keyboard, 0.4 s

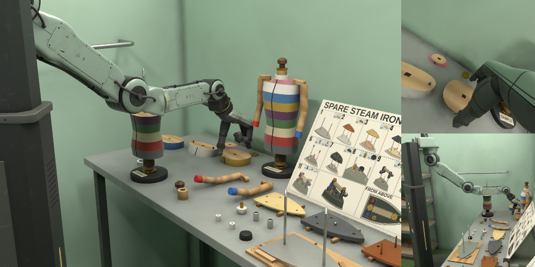R 107 545 1738, -4 100 6, 83 0 56, 75, tips 19 -8 149, 19 120 150, 8 52 89, -13 48 79. Base. Camera 598, -1 27 96, 100 2 0

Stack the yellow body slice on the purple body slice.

> f3 x1
